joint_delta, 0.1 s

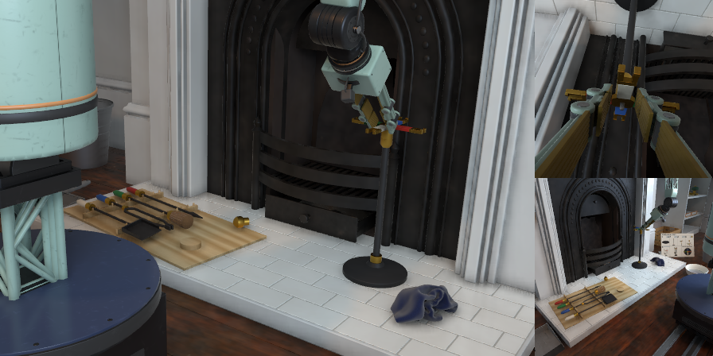R joints 30 74 116 -26 -55 -6, 796 -305 467, 72 -1 -69, 1 100 0, 38. Torso joints 9. Base. Camera -619 -953 794, 79 54 -30, 58 -82 3

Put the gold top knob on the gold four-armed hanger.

R501492510499498499500 B500500500
